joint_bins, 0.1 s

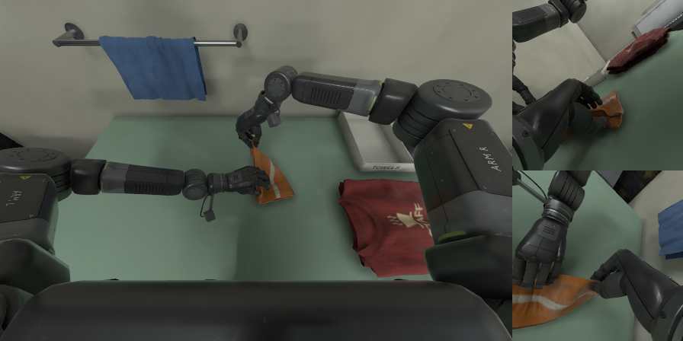R joints 92 21 -95 84 102 -58 -27, 482 14 135, -1 -14 -99, 8 99 -14, 1, tips 15 36 126, 21 51 126, 4 52 127, -12 47 122, -28 49 109. L joints 74 43 -115 112 76 11 -15, 355 -18 41, 14 -57 -81, -19 79 -59, 25, tips 15 -27 124, 21 -67 126, 4 -67 125, -12 -67 121, -28 -69 109. Torso joints 297. Base. Head 0 54. Camera 83 1 575, 55 0 -84, 0 -100 0

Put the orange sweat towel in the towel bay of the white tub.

128 128 128 128 128 128 128 0 128 128 128 128 128 128 128 128 128 128 128 128 128 128 128 123 129 133 129 132 125 120 39 129 124 127 128 130 127 128 130 127 128 128 128 128 128 128 128 128 128 128 128 128
